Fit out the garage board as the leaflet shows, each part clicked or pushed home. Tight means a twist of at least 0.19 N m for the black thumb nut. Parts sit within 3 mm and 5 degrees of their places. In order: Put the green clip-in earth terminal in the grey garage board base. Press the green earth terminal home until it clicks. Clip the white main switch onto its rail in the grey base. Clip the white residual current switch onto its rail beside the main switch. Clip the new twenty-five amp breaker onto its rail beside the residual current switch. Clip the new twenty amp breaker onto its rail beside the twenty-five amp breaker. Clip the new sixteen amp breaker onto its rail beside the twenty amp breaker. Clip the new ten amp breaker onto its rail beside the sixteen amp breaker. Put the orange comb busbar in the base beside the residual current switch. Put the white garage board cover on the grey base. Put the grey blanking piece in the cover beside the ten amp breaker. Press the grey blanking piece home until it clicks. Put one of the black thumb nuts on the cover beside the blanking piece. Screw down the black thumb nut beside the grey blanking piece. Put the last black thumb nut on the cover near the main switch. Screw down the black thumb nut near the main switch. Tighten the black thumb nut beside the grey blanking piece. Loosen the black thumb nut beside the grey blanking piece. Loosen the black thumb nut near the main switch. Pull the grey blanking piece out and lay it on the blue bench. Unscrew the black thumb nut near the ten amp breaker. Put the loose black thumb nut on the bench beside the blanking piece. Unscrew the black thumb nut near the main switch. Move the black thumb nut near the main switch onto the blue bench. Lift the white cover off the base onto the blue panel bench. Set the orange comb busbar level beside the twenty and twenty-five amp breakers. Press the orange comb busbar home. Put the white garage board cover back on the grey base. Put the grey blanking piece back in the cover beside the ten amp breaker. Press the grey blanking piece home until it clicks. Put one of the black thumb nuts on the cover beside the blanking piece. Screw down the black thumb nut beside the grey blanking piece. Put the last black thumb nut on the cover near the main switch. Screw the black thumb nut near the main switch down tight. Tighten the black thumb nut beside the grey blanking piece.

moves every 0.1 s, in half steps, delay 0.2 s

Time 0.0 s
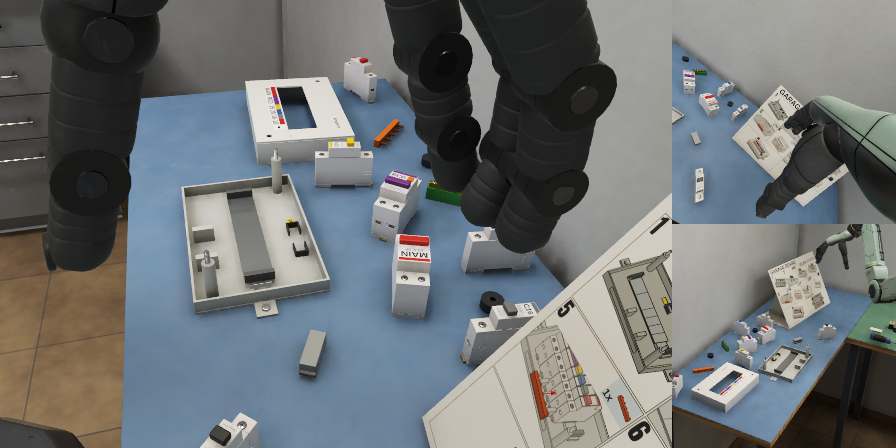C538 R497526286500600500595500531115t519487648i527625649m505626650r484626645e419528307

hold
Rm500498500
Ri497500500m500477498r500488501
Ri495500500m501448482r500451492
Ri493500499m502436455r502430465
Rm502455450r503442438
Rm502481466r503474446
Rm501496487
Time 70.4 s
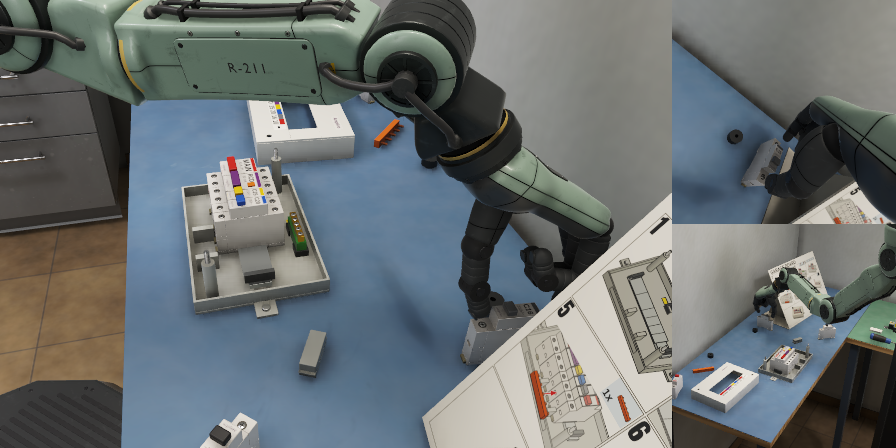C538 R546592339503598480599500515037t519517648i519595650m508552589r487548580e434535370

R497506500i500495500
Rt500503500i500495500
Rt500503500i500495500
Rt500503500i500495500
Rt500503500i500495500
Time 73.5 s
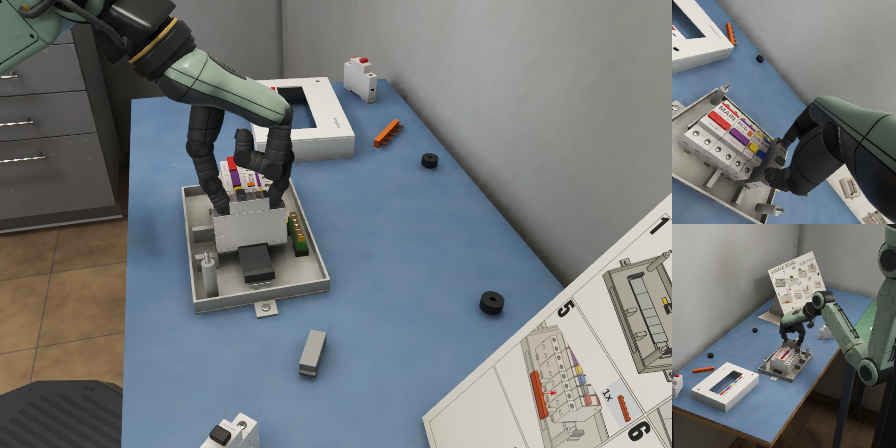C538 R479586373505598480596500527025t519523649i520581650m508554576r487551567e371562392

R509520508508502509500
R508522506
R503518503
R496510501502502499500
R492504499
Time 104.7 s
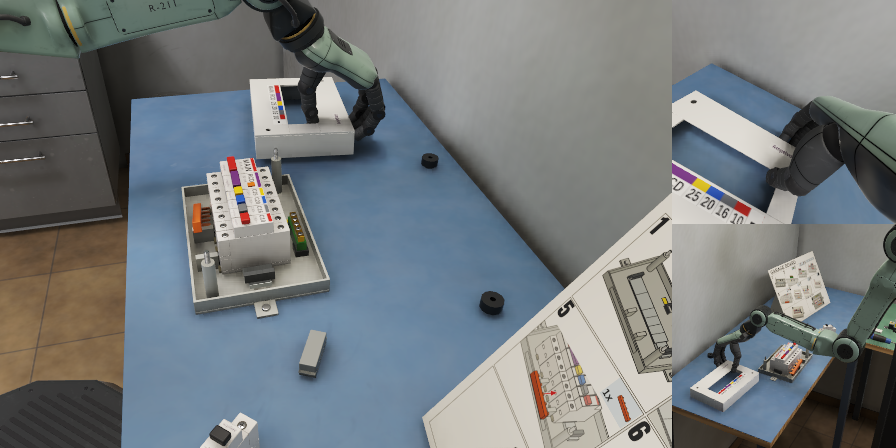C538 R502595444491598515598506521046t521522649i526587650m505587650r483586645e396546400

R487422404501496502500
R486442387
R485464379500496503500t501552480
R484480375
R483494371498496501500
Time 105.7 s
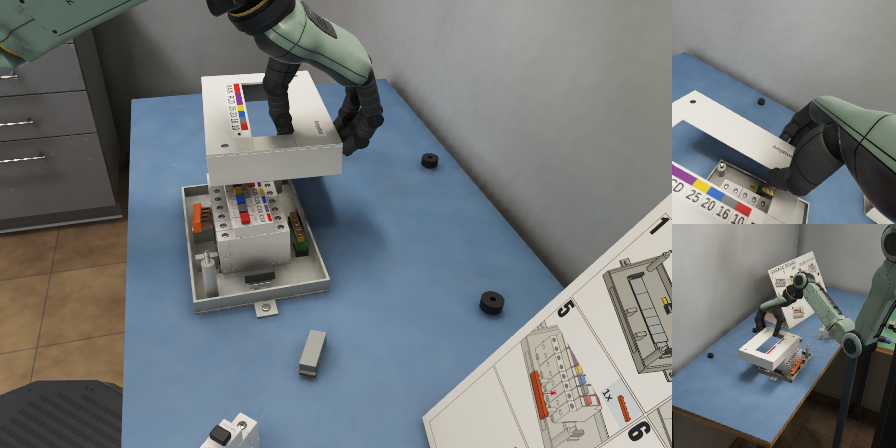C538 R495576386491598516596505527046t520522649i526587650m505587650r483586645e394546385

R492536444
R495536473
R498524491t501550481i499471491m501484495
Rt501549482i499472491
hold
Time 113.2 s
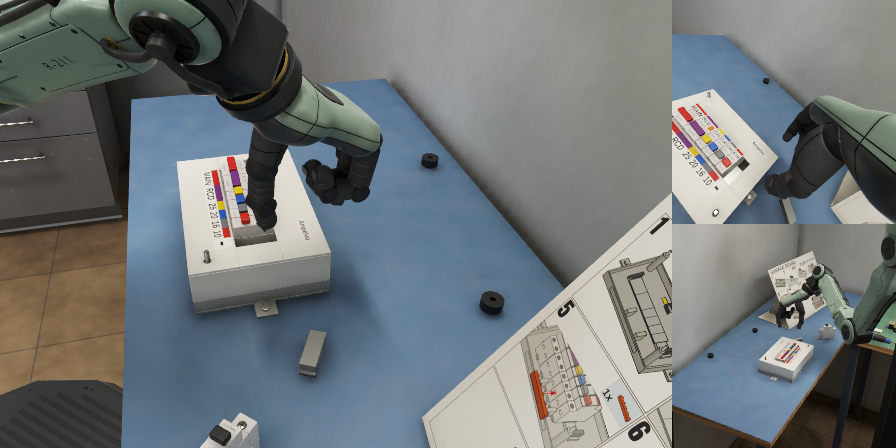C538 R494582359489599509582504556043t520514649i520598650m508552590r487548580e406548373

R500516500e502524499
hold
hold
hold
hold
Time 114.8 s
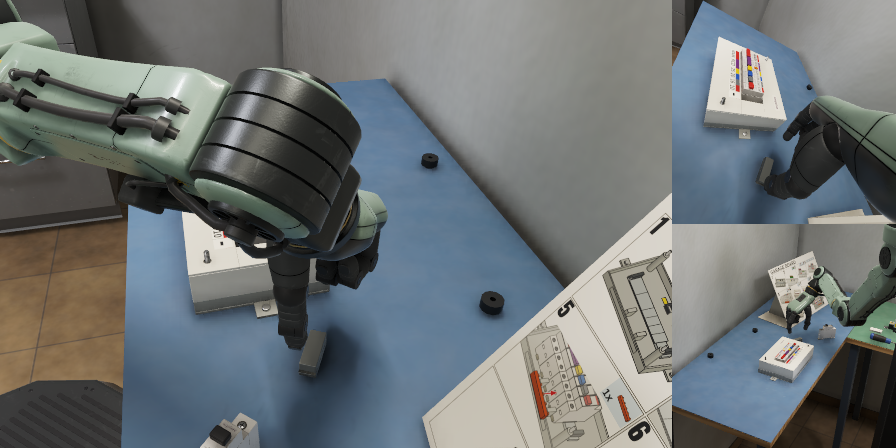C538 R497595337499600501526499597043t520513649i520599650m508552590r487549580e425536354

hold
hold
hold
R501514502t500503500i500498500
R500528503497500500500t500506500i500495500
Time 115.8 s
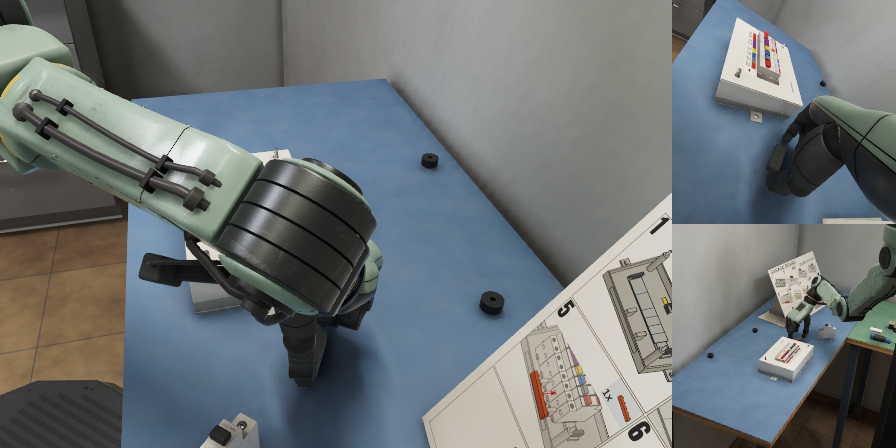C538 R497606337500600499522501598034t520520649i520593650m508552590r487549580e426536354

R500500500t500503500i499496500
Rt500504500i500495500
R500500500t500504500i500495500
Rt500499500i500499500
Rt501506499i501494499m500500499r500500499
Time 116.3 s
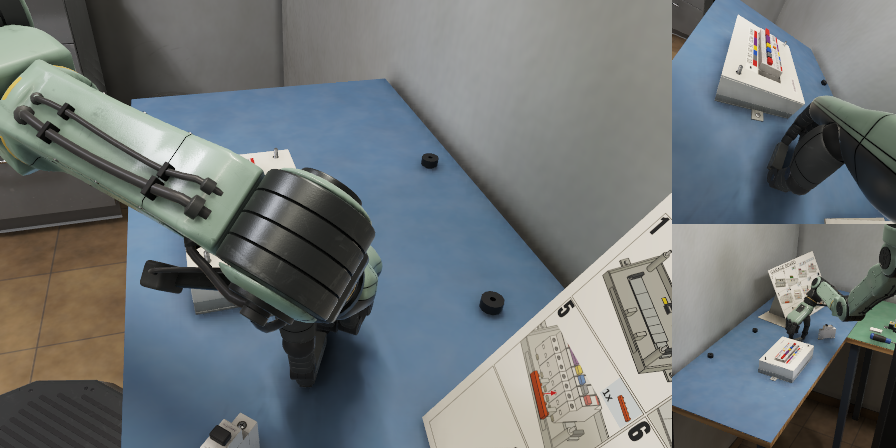C538 R498606337500600499522501597026t519524649i519586650m508552590r487549580e426536354

Rt501513497i502487497m500500496r500500496
Rt501518496i502483496
R500496500t501517497m500500496r500500496
R498486501t501517497i502482496m500500496r500500497
R496464508500508500500m500500496r500500497
R492444515500516500500m500500496r500500497
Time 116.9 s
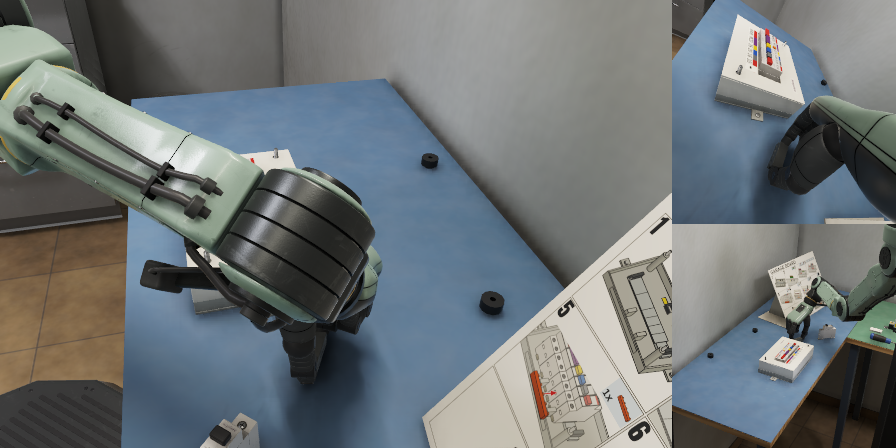C538 R498605337500600499522501597023t520526648i520585650m508552585r487549575e425536354

R485442523500524500500m500500496r500501497
R480450530501530502500
R480454532503534500500m500500497r500501497
R480456535502536499500
R475466539501542502500m500501498r500501497
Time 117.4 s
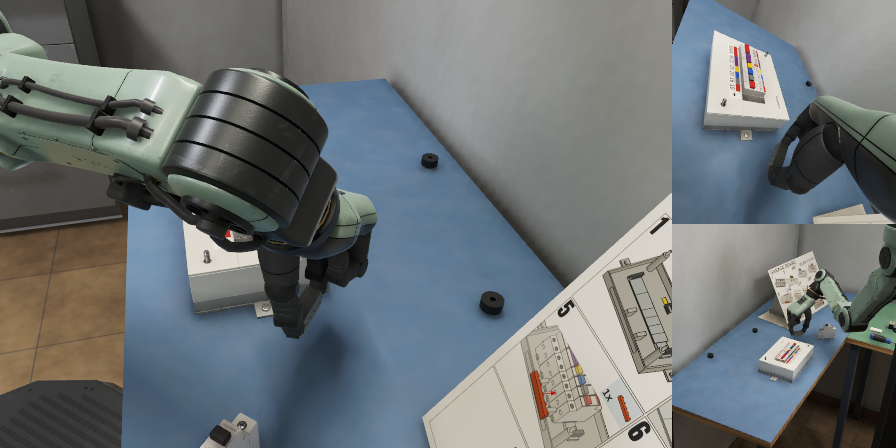C538 R494591342500600499542501591023t519526648i520584650m508552579r487550571e415546362

R472476547501550502500
R467486554502556499500
R464494559502560499500
R465498558501560502500
R471498550500552500500
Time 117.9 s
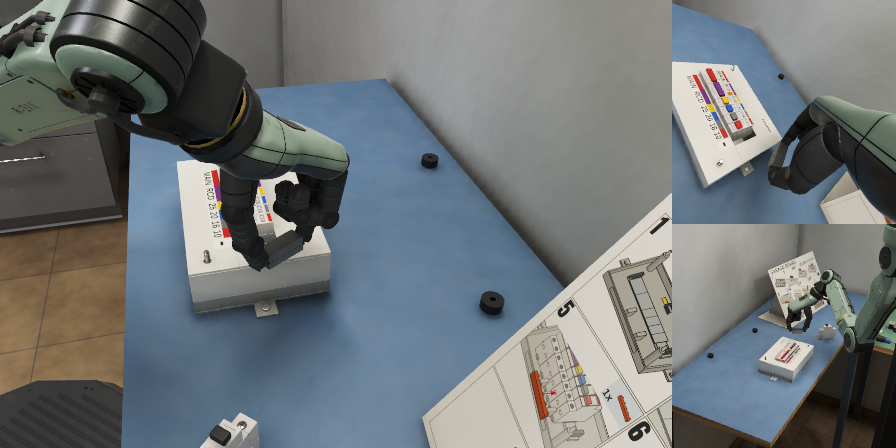C538 R487584354500600500578500563024t519526648i520584650m508553576r487551568e396557377

R478504536500540500500
R485516526502528499500
R492516515502516499500
hold
R500502500
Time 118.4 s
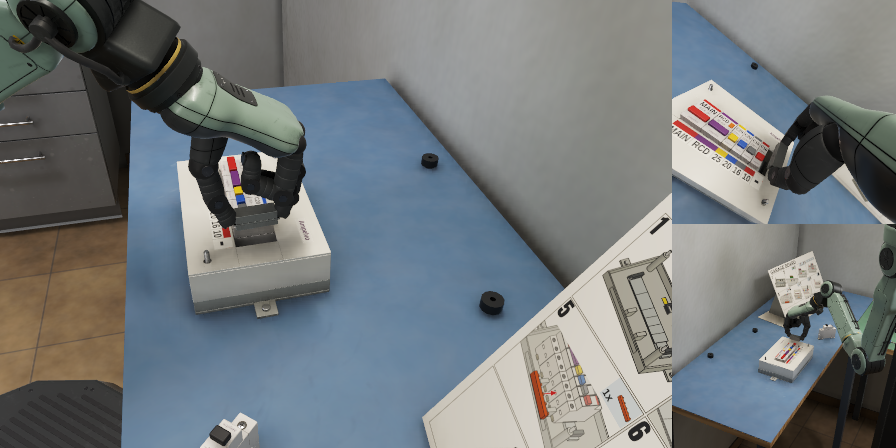C538 R481586365500600500596500528024t519526648i520584650m508553576r487551568e381561387

R500502500
hold
R500502500
R502508499499498498500
R502512499
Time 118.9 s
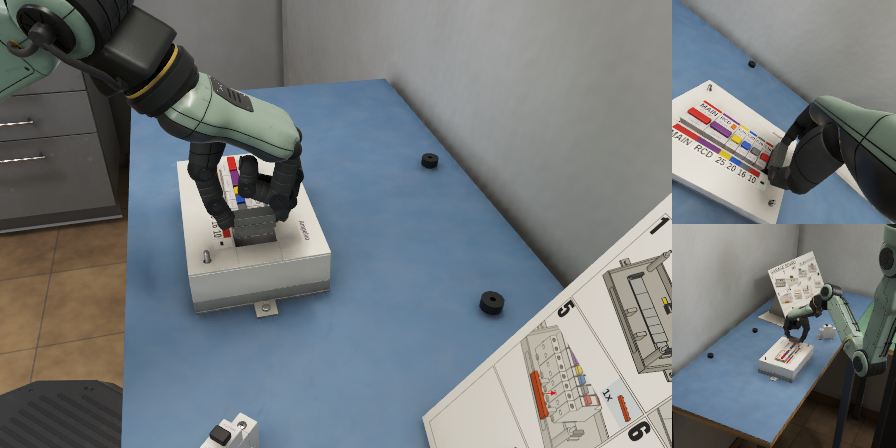C538 R480586365501600500596499527024t519526648i520584650m508553576r487551568e381561387

R500514500
R498512501
R500510503
R500508503
R500508500
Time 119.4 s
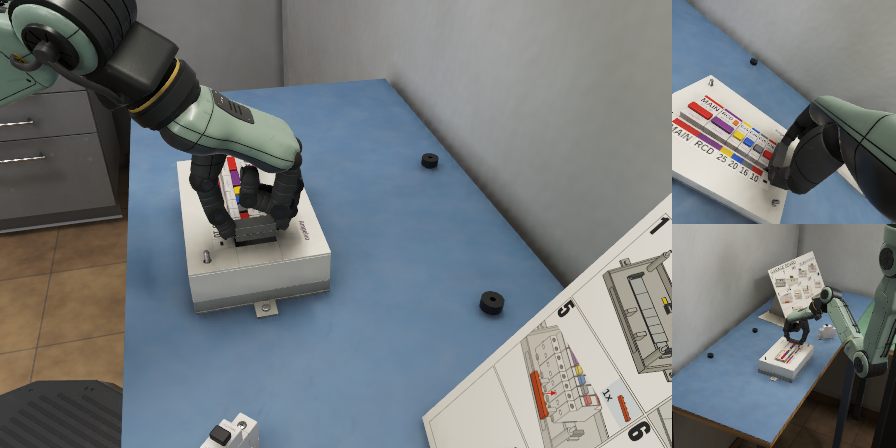C538 R481590366501600500596499528024t519526648i520584650m508553576r487551568e379562388

R500508500
R500508500
R500506500
hold
hold
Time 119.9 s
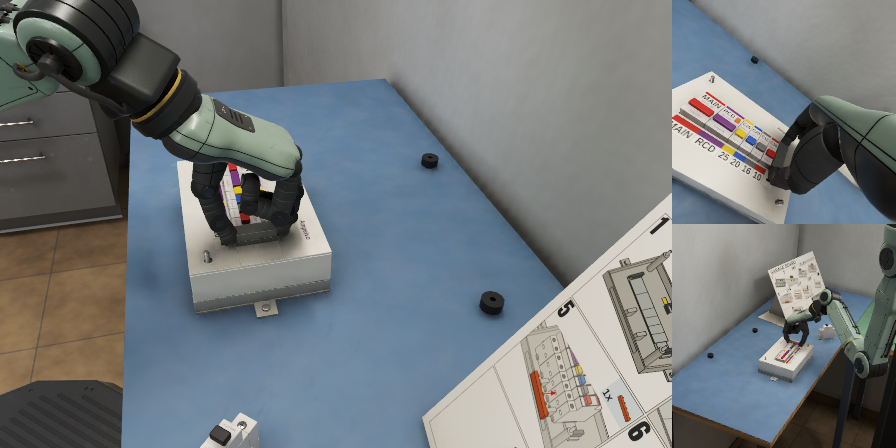C538 R481592366501600500596499528024t519526648i520584650m508553576r487551568e379562388

Rt501509499i501491499
R500500500t501500500i500499500
Rt500499500i500501500
hold
Rt500499500i500501500
R500498500
R500490500t500495500i500505500m500500501r500500501
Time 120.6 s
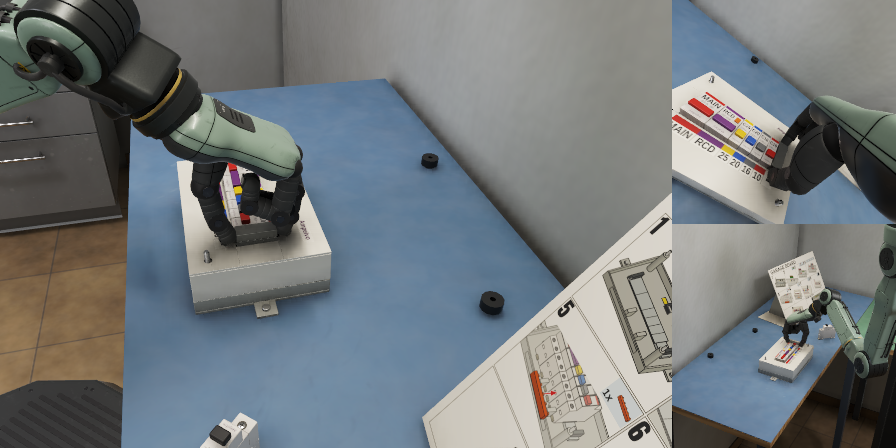C538 R481592366501600500596499528027t520524648i519586650m508553576r487551568e379562388

R497478500i500506500m500499506r500498506
R482476494t500498500i500504500m500498509r500499506
R466482487m500499509r500499507
R457494483m500500506r500499506
R460502484m500501504r500499505
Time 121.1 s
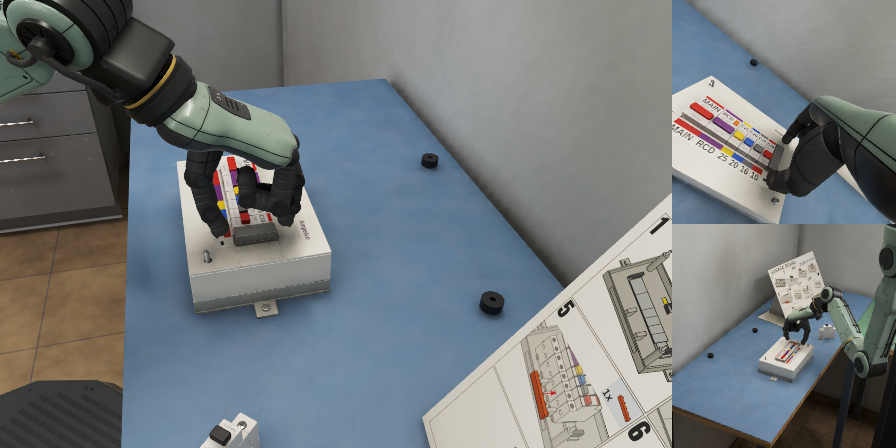C538 R478588365501600500596499528032t520520649i519592650m508552584r487549573e377562388

R477508491
R493514498
R500518500m500500501r500500501
R500522500
R497532500
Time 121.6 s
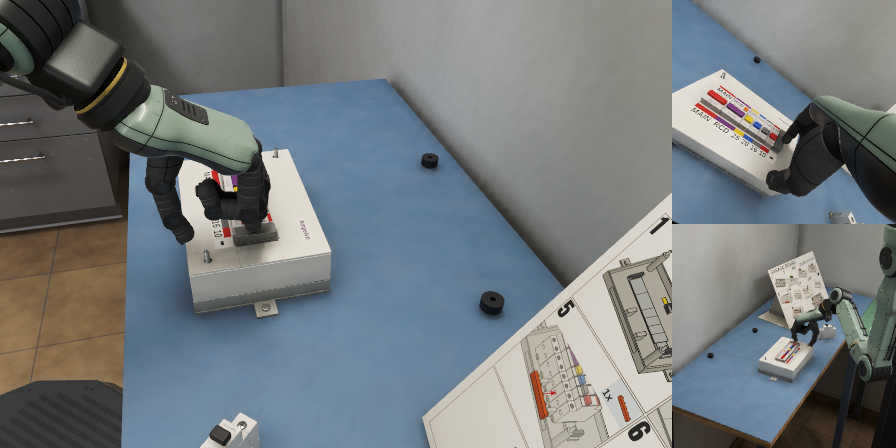C538 R472589362502600500596498528032t520520649i520591650m508552589r487548579e374562390

R498538501
R500538500
Ri500502501
R497536500i500503501
Ri500504502
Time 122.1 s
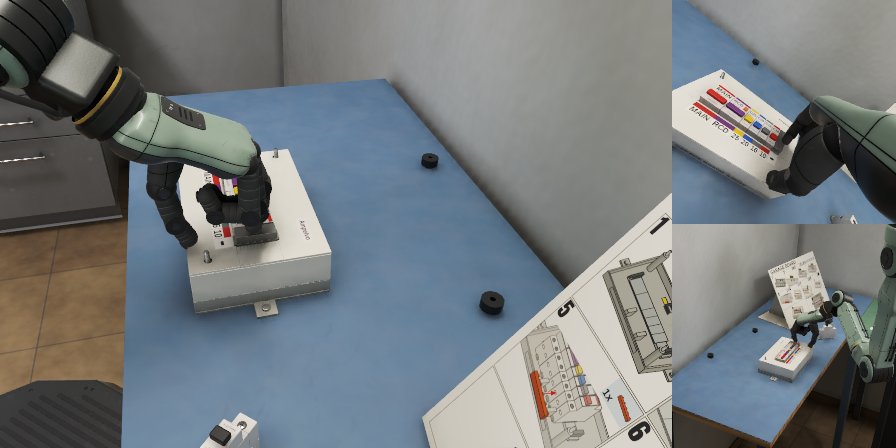C538 R472589362506600501596494528031t520520649i520589649m508552590r487548580e372562391

R497532500t500502500i500502501
R497516500t500503500i500499501
R498500501t500509499i500493500m500500497r500500498
R500482500t501514498i502486499m500499496r500500496
R504468499500504506500t501516497i502482497m500500496
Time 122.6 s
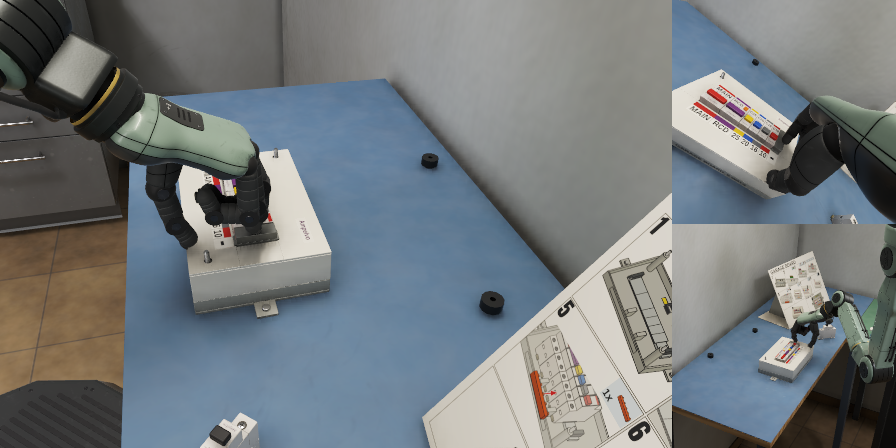C538 R471589362505600501596495528030t520523649i520591650m508552589r487548580e373562391

R536472496500518503500t499493501i499506501m500500503r500500502
R571490495498534501500t499488502m500500503
R603504492498548501500
R619514489500556500500m500501501
R626518488500560500500
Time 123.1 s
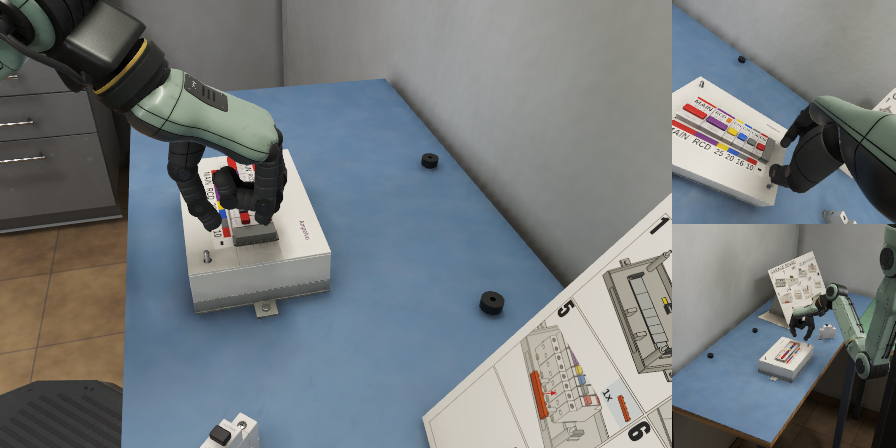C538 R482585361501600500600499510026t519525649i520588650m508552589r487548579e383561387

R623518488499560498500
R617518490499556498500
R610518491499552498500
R599518490497548497500
R586518491497542497500
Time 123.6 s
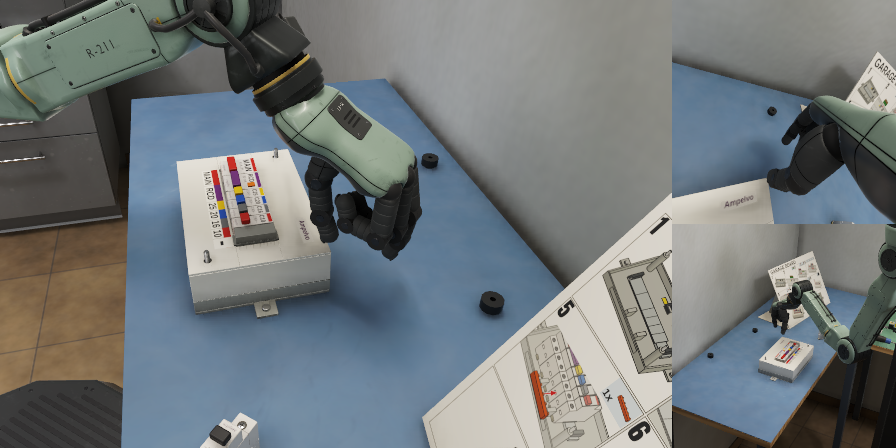C538 R515590358499600500590501457029t519523649i519590650m508553589r487548580e408554385

R577516493499538496500
R570514493500534497500
R561516495499530498500
R556516495499528498500
R549520493499524498500
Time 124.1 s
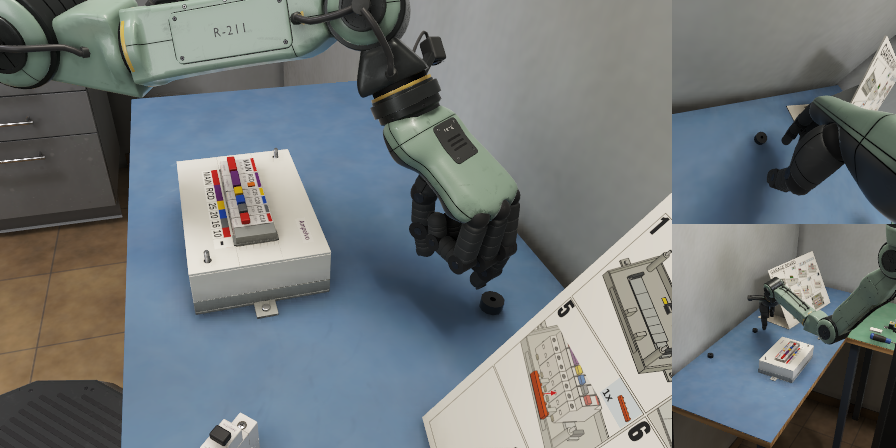C538 R537594356500600501568501427029t519523649i519590650m508553589r487548580e430542386

R536526496499518498500
R523526499499512498500
R510516499
R502504499
hold
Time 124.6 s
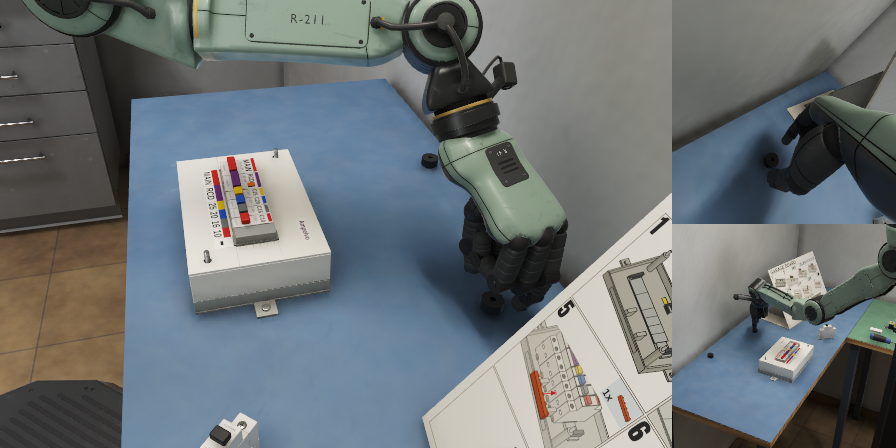C538 R547600355500600500555500416029t519523649i519590650m508553589r487548580e442531386

hold
R497514500t500504500i500496500
R496526498t500506500i500494500
R496528498501500502500t500506500i500494500
R497522500t500505500i501494500
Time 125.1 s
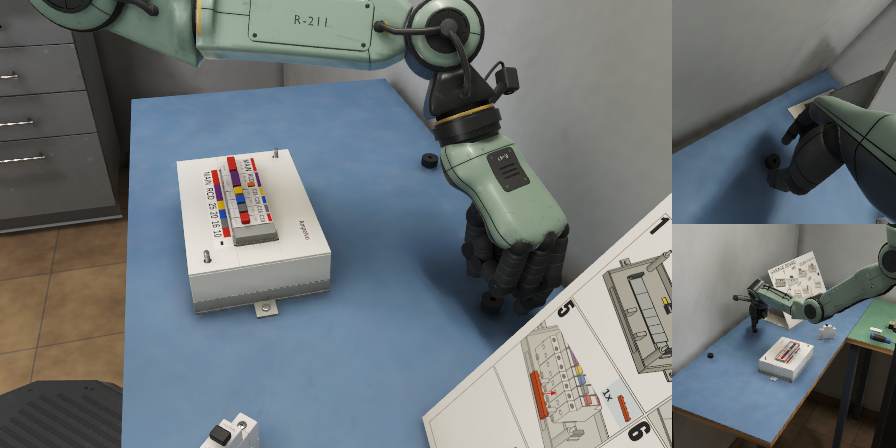C538 R547603355500600500555500416026t519525649i519588650m508553589r487548580e442532386

R498514501t500504500i501494500
R500506500t500504500i501494500
Rt500504500i501494500
R500502500t500505500i501494500
Rt500505500i500494500
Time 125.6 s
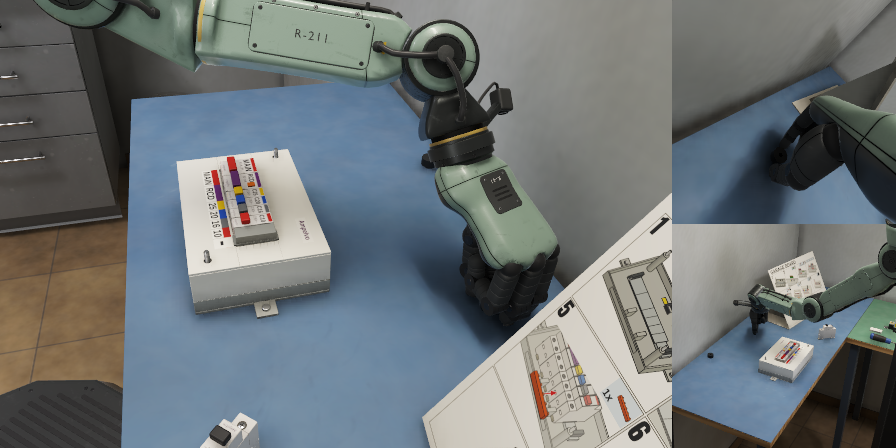C538 R547607355500600500555500416014t520532649i521578650m508553589r487548580e443531386

Rt500502499i500497499
R498502501t501506498i501493497m500500498r500500499
Rt501511497i502489496m500499496r500500496
Rt501513497i502488497
Rm500500496r500500496
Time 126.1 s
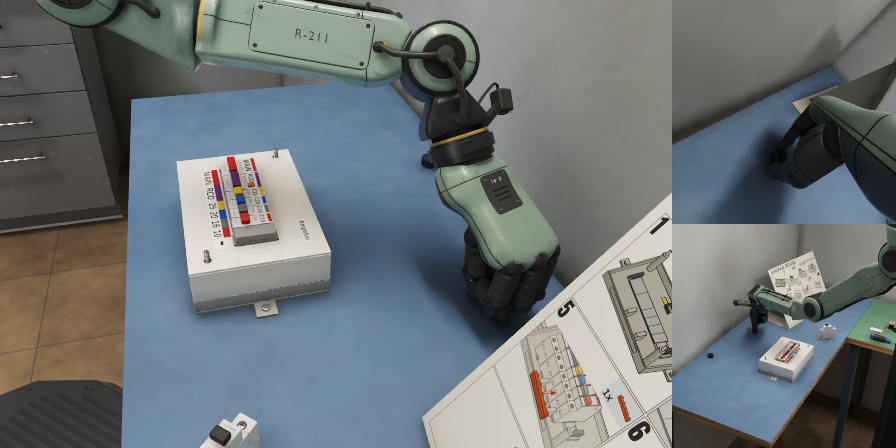C538 R546607355500600500555500416010t520534649i521574650m508553588r487548579e443531386

R500494500m500500496r500500497
R497488500m500500496r500500497
R490468501500498500500m500500496r500501497
R479450500500496500500
R469446500500494500500m500500496r500501497
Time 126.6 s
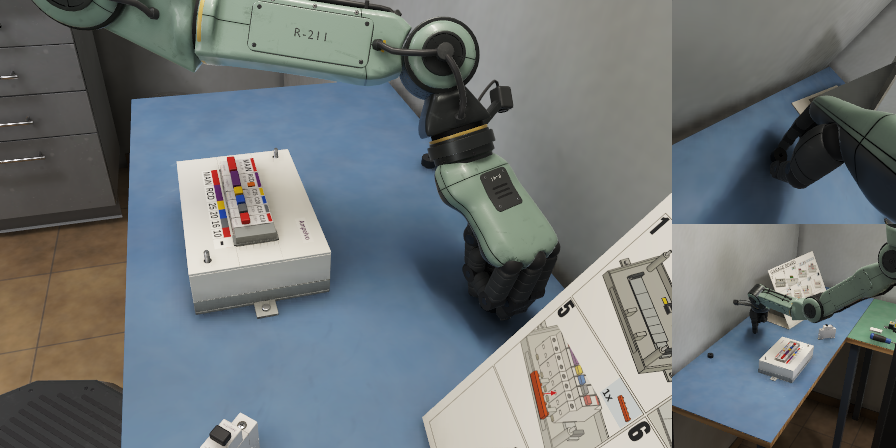C538 R546605355500600500555500416009t520535649i521574650m508552582r487548573e440533386

R456452500500492500500
R449456501500490500500m500501497r500501497
R446458501501490502500
R436464501501488502500
R422472500500486500500m500501499r500501499
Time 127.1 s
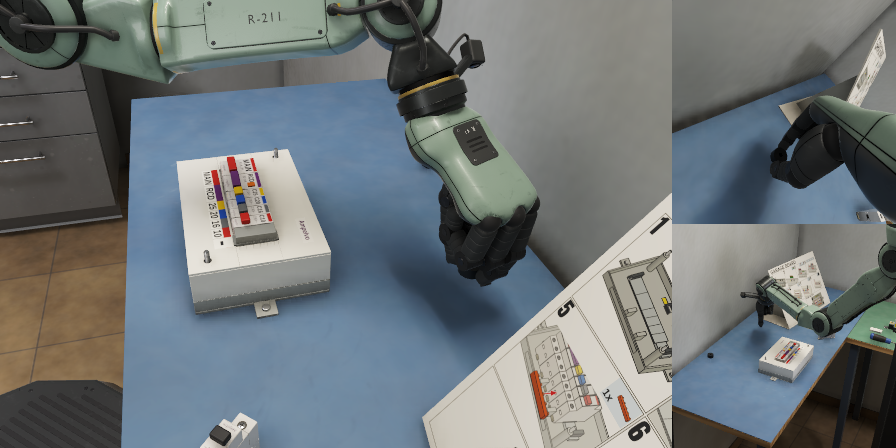C538 R535591355501600500561500420009t520535649i521574650m508553577r487550569e427544386

R409478501500486500500
R396484501500482503500
R389492502500480503500
R383498501501480502500
R379502502501478502500
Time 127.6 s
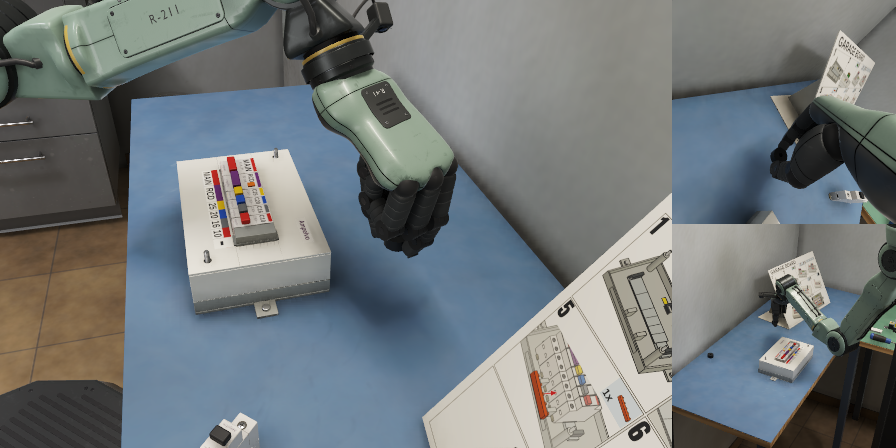C538 R511584355501600500572499430010t520535649i521574650m508554576r487551567e403556387

R379502502500478503500
R385500503500480503500
R399500501501482502500
R419504500501486502500
R446512501500490503500
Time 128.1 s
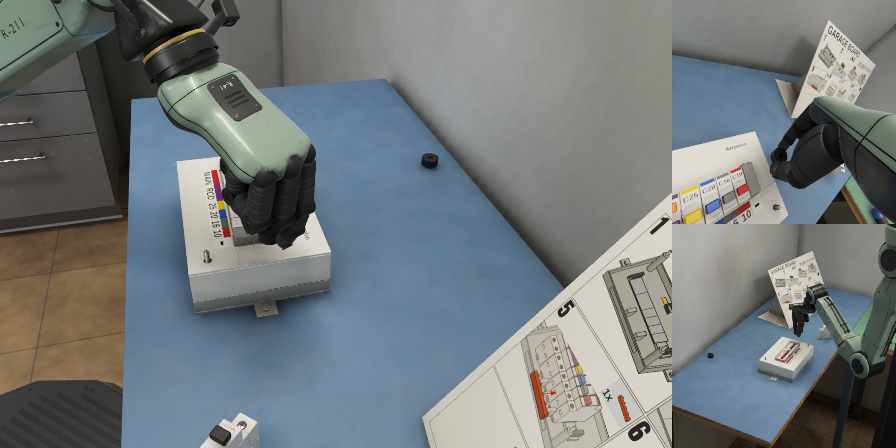C538 R480584356501600500584499445010t520535649i521574650m508554576r487551567e374562391

R469518500
R486512499
hold
hold
R500506500
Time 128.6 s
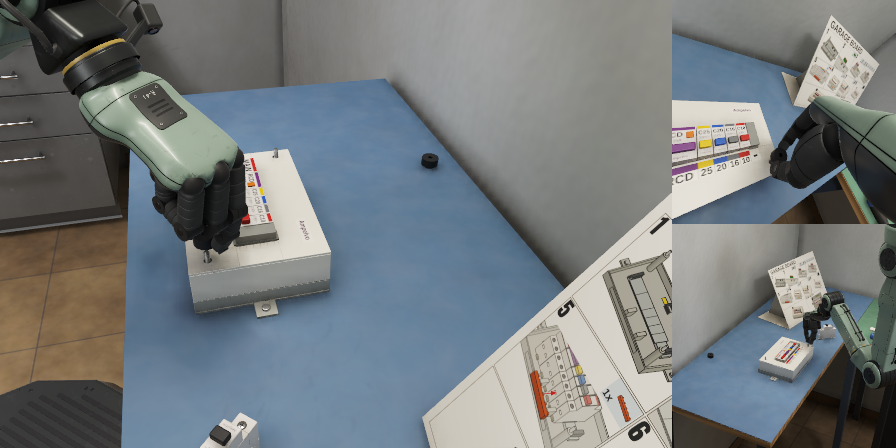C538 R469586356500600500587500451010t520535649i521574650m508554576r487551567e366562394

R499510498
R499512498
R502510496
R502510499
R500510500
